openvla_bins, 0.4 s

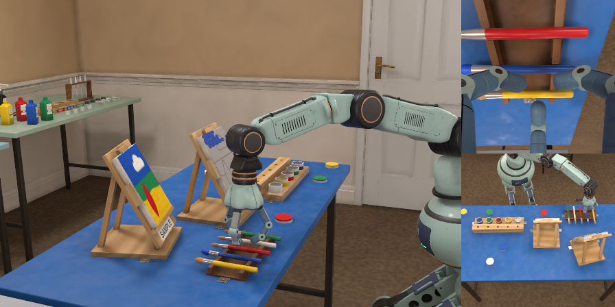R 30 217 1325, -2 99 16, 61 14 -78, 31, tips 0 -22 133, 22 13 135, -19 11 132. Base. Camera 608, -1 -97 -25

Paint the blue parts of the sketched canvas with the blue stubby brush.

131 120 125 128 128 128 51 128 128 128 128 128 128 128 128 128 128 128 128
